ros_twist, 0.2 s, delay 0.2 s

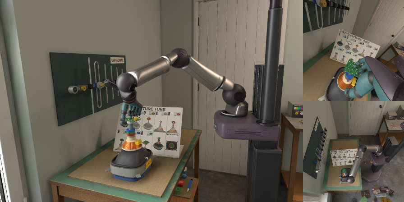R 570 236 292, 29 -9 -95, -17 -98 4, 46, tips 15 5 124, 16 89 125, 6 43 74, -10 40 66, -21 39 59. Base. Camera 244 1130 552, 22 -96 -18, -98 -22 -3

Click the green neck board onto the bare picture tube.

twist: {linear: {x: -0.002, y: -0.022, z: 0.056}, angular: {x: -0.08, y: -0.21, z: -0.02}}
gripper: {position: 0.045}
thumb: {thumb_x: 0.000, thumb_y: 0.000, thumb_z: 0.000}
index: {index_x: 0.000, index_y: 0.000, index_z: 0.000}
middle: {middle_x: 0.000, middle_y: 0.000, middle_z: 0.000}
ring: {ring_x: 0.000, ring_y: 0.000, ring_z: 0.000}
little: {little_x: 0.000, little_y: 0.000, little_z: 0.000}
cmd_vel: {linear: {x: 0.000, y: 0.000}, angular: {z: 0.00}}
